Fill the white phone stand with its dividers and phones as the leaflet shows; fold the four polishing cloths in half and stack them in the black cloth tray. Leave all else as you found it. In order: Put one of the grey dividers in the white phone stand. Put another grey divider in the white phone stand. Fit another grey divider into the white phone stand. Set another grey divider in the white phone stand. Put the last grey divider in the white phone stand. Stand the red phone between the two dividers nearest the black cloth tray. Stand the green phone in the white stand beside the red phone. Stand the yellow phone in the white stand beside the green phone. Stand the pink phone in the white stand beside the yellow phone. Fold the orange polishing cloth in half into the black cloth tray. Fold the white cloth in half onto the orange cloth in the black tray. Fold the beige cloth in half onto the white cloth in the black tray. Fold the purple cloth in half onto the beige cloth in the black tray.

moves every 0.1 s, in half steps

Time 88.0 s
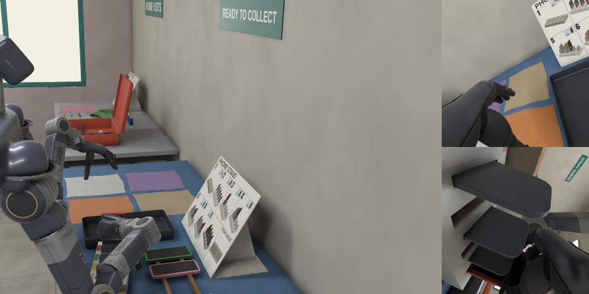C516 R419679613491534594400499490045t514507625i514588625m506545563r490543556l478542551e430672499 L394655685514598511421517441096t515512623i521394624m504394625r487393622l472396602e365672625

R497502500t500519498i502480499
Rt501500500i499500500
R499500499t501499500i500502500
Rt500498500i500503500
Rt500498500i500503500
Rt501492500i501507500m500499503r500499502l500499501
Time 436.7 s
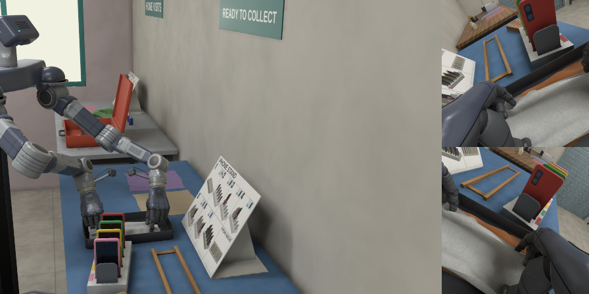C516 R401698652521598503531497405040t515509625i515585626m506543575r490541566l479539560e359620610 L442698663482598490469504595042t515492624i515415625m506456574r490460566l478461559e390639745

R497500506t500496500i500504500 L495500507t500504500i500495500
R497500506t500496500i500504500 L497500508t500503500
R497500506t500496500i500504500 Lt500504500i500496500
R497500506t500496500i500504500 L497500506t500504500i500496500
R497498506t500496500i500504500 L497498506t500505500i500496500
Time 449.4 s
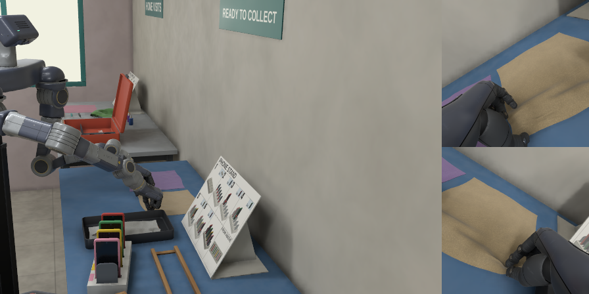C516 R439701705496598517595499531000t514538626i523549625m506545563r489543556l478542551e376610635 L425701752509598485405504469029t515483624i515422625m506457574r490459566l479461560e319672751

hold
hold
L497500497500500497500t500501500i500502500
L494500497502500496500t500497500i500504500
L494500497502500496500t500491499i501510499m500500497r500500498l500500498
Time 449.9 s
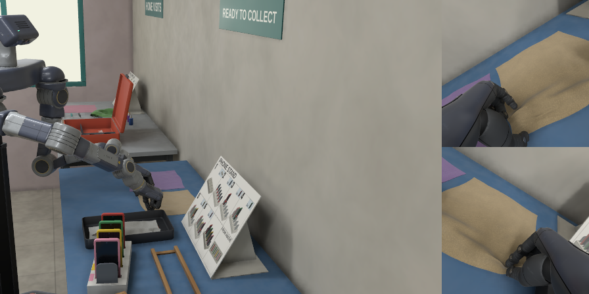C516 R439701705495598517595499531000t514538626i523549625m506545563r489543556l478542551e376610635 L424701752509598484405504469025t515481624i515424625m506457574r490459566l479461560e319673752

L494500497502500496500t500486498i501514498r500500497l501500497
L494500497t501485497i501513497m500500497
L493500498500500497500t501488498i501511498m500500497r499500497l501499497
L494500500500500497500t500496500i500503500m500500497r499500497
L494498500502500496500t499503501i499498501m500500497l500500498
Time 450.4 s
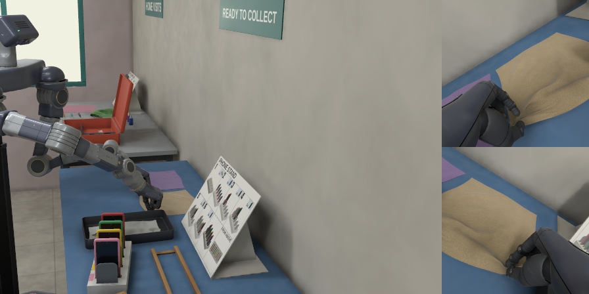C516 R439701705496598517595499531000t514538626i523549625m506545563r489543556l478542551e376610635 L423701751512598485405506469002t516465622i517439623m506457569r490459561l479460555e316671747

L493498498t499502501i499498501m500500497r500499497l500500498
L493500498i500500501m500500497
L494500500501500499500t500499500m500499498l500499498
L496500498500500497500t500498500i500502500r500499499
L494500497500500497500t500497500i500503499
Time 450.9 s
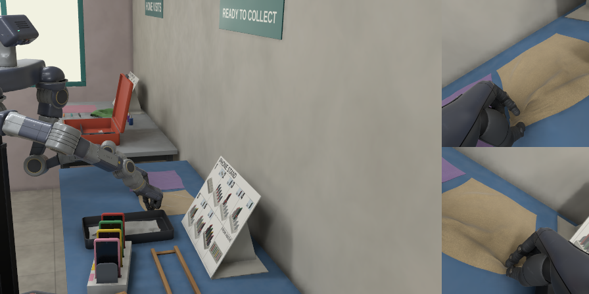C516 R439701705496598517595499531000t514538626i523549625m506545563r489543556l478542551e376610635 L421701751514598486405509469004t515466623i516439624m506456565r490458558l478459553e314670743

hold
L497500500501500499500
hold
Li500501500
Lt500499500
L500498500500500497500
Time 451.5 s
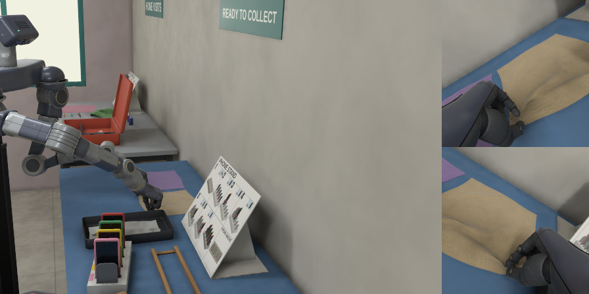C516 R439701705496598517595499531000t514538626i523549625m506545563r489543556l478542551e376610635 L421701751515598487405510469000t516464623i516441624m506456565r490458558l478459552e313669741

L501492501503500492500t500501500i500499500m500500502r500501502l500500502
L504486502505500485500t500507501i499494501m500499504l500500503
L507488502507500480500t500510502i499492502m500500504r500501506l500501503
L508492503505500479500t500509501i499493501l501502504
L508498503504500483500t499507501i499495501m500500502r500501505
